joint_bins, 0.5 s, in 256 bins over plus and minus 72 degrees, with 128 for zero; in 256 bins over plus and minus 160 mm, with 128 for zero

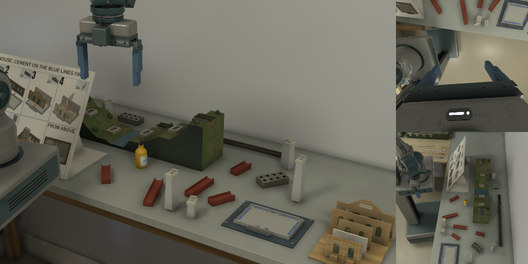R joints 8 -24 -58 122 -21 73 -56, 98 -307 372, 0 0 -100, 0 -100 0, 110. Torso joints 583. Camera -1038 -855 788, 88 27 -40, 30 -95 2

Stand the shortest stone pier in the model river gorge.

134 133 134 127 130 125 135 255 128
